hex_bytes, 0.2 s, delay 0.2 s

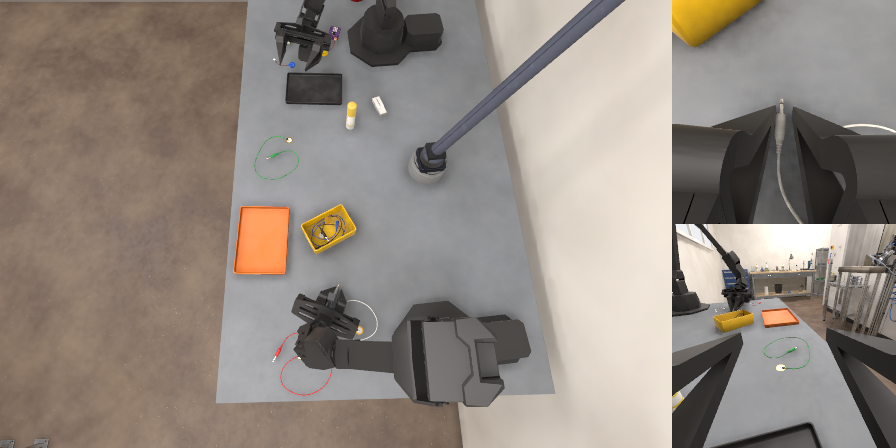R -98 703 670, -23 6 -97, -97 -4 23, 66. L 16 836 96, 28 73 63, 92 0 -40, 13. Camera 847, 2 95 31, 100 -2 0

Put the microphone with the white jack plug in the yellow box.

80080080080080080000080E8177FE7E48037EEF83
